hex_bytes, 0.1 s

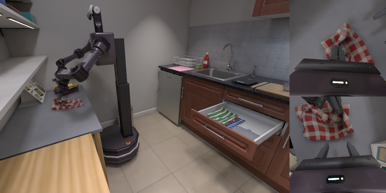R -814 466 1280, 3 90 -43, -93 -14 -35, 60. L -782 490 1151, -45 89 -1, 26 14 96, 3. Base. Camera 1356, -1 39 92, 100 2 0

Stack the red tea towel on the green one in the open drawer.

8008008008008008007547FA7DC7F27D4818868F3C800800800
